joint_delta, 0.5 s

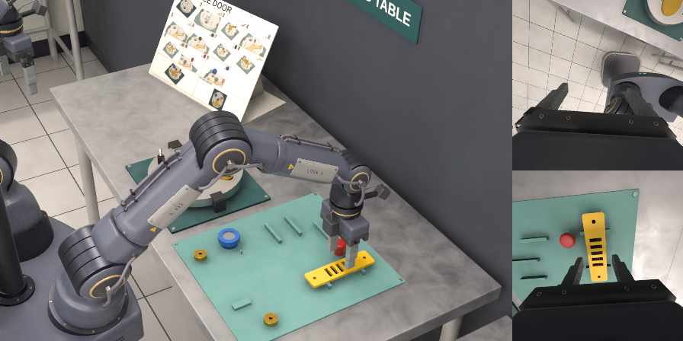R joints 12 38 -14 74 -11 62 -3, 526 -420 61, 0 0 -100, -25 -97 0, 54. L joints -30 -28 -13 107 -26 105 13, 218 311 309, 0 0 -100, 0 -100 0, 110. Torso joints 511. Base. Camera -436 -1137 1172, 56 57 -60, 72 -70 1

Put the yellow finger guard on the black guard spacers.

R509526501508502465502500 B500500500
